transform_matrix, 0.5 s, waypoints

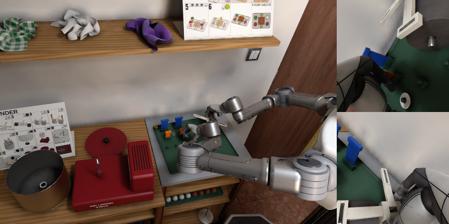R 629 -148 912, 1 4 -100, 96 -27 0, 18, tips 15 28 133, 17 77 135, 7 48 68, -11 46 60. L 655 46 863, 21 37 -91, -86 50 0, 25, tips 14 -22 134, 16 -80 136, 7 -47 81, -11 -44 72. Base. Camera 176 842 1915, 46 -58 -67, -74 -67 7
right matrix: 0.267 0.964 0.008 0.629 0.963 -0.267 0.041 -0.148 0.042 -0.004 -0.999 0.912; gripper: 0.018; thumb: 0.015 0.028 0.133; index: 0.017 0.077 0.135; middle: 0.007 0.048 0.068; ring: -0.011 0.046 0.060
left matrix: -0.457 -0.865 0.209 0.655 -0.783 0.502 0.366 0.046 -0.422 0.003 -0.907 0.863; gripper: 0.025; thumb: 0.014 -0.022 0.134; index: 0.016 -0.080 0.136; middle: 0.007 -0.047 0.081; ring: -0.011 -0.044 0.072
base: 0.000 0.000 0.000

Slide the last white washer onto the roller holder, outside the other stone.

right matrix: 0.268 0.963 0.009 0.629 0.962 -0.268 0.041 -0.148 0.042 -0.003 -0.999 0.915; gripper: 0.004; thumb: 0.015 0.068 0.116; index: 0.023 0.034 0.116; middle: 0.007 0.049 0.068; ring: -0.011 0.046 0.061
left matrix: -0.457 -0.865 0.210 0.653 -0.783 0.503 0.367 0.043 -0.422 0.003 -0.906 0.842; middle: 0.006 -0.047 0.080
